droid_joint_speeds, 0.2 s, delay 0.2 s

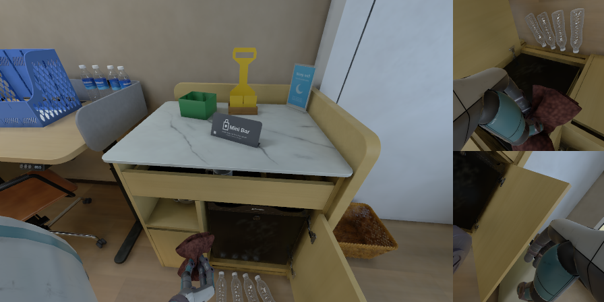R joints -28 7 5 126 -7 0 15, 259 -253 443, 42 0 -91, 91 1 42, 40, tips 21 28 153, 30 88 154, 6 88 155. L joints -10 14 -6 139 -33 -45 -68, 397 315 560, 62 75 -23, -51 61 61, 6, tips 34 -43 153, 29 -74 158, 8 -63 155. Torso joints 264. Base. Head 40 34. Camera 250 57 1230, 63 53 -56, 64 -77 0

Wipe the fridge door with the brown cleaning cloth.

[0.00, 0.00, 0.00, 0.00, 0.00, 0.00, 0.00, 0.66, 0.000, 0.000, 0.000, 0.000, 0.000, 0.000, 0.000, 0.000, 0.000, 0.07, -0.25, -0.12, -0.53, -0.85, 0.57, 0.27, 1.00, 0.000, 0.000, 0.000, 0.000, 0.000, 0.000, 0.000, 0.000, 0.000, -0.001, 0.000, 0.000, 0.00, 0.00, 0.00]
